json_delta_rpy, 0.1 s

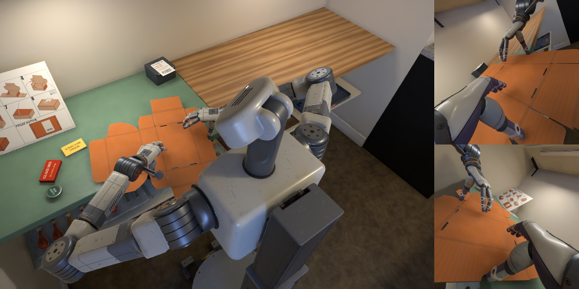R 530 -117 889, 25 39 -88, 49 73 47, 96, tips 25 -12 123, 21 106 124, 4 106 125, -13 107 122, -28 104 102. L 483 101 874, 19 -24 -95, -56 77 -31, 96, tips 19 12 123, 21 -106 124, 4 -106 125, -13 -107 122, -28 -104 102. Base. Camera -240 343 1873, 51 -38 -77, -57 -82 3

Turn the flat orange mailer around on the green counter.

{"right": {"position": {"x": 10.9, "y": -1.4, "z": 0.3}, "rotation": {"roll": -0.1, "pitch": -0.3, "yaw": 0.9}}, "left": {"position": {"x": -5.1, "y": -7.0, "z": -0.5}, "rotation": {"roll": 0.6, "pitch": 0.1, "yaw": -1.4}, "thumb": {"thumb_x": -1.7, "thumb_y": 0.0, "thumb_z": 0.0}}}
